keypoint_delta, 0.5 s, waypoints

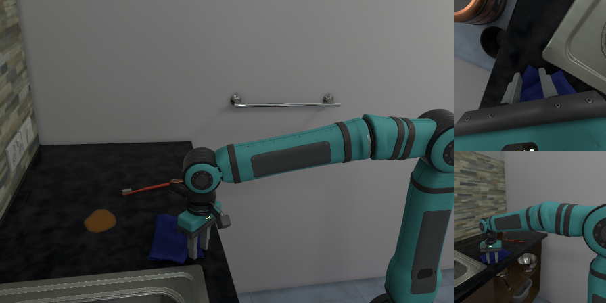R -29 636 743, 0 100 0, -58 0 -81, 34. Camera 657, 3 44 90, 100 -7 0

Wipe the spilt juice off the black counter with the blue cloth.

R502508499489500486508499512
